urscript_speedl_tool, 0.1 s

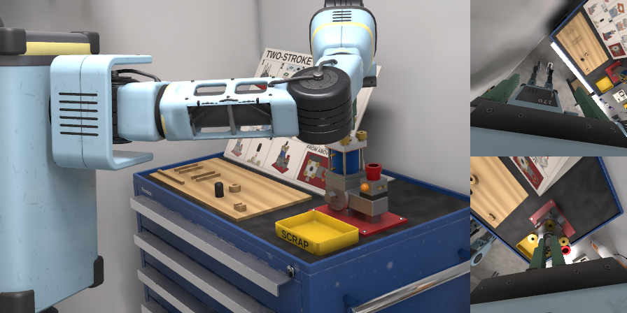R 193 370 1391, 0 100 0, 99 0 13, 11. L -305 80 1588, 0 100 0, 93 0 -38, 110. Base. Camera 558, -2 29 96, 100 6 0

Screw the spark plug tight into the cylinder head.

speedl(in_tool([0.000, 0.000, 0.000, 0.00, 0.00, 0.00]), a=5) # right
rq_move(195) # right
speedl(in_tool([0.000, 0.000, 0.000, 0.00, 0.00, 0.00]), a=5) # left
rq_move(0) # left
set_base([0.000, 0.000, 0.00])
